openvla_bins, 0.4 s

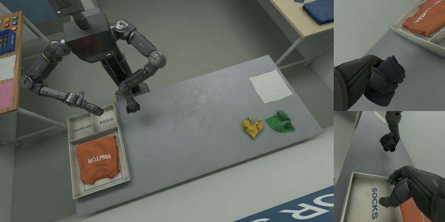R -519 -3 1146, 7 35 93, 95 26 -17, 46, tips 13 11 104, 18 69 106, 3 68 105, -10 69 102, -23 71 92. L -261 -17 1159, 7 35 93, -30 -88 35, 24, tips 13 -21 105, 18 -60 105, 3 -56 105, -11 -52 102, -23 -54 91. Base. Camera 1187, -7 -35 -93

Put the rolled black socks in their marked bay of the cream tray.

128 128 128 128 128 128 145 128 128 128 128 128 128 128 128 128 128 128 128 128 128 128 128 128 128 128 128 128 70 128 128 128 128 128 128 128 128 128 128 128 128 128 128 128 125 105 128
